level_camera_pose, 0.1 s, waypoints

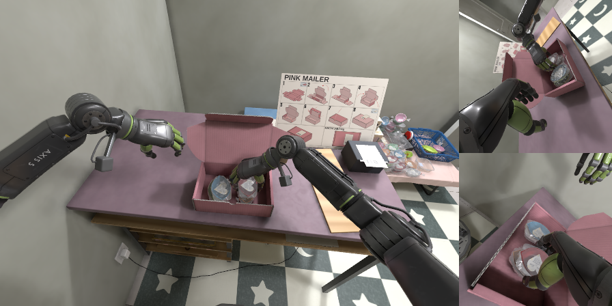R 63 584 404, -3 100 1, -100 -3 9, 57, tips 16 7 124, 21 79 126, 4 79 125, -13 80 122, -27 75 109. L -182 418 406, -8 94 34, -97 0 -22, 50, tips 15 -14 124, 21 -79 126, 4 -79 125, -13 -80 122, -28 -82 109. Base. Head 3 46. Camera 1430, 1 71 70, 100 -1 0
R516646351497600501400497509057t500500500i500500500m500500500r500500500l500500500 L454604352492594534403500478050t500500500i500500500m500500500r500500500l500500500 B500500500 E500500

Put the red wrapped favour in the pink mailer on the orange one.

R517645351497600501400497509057t500499500i500501500m500501500r500501500l500501500 L454604352493594533402500478050i500499500m500499500r500501500l500499500 E501500
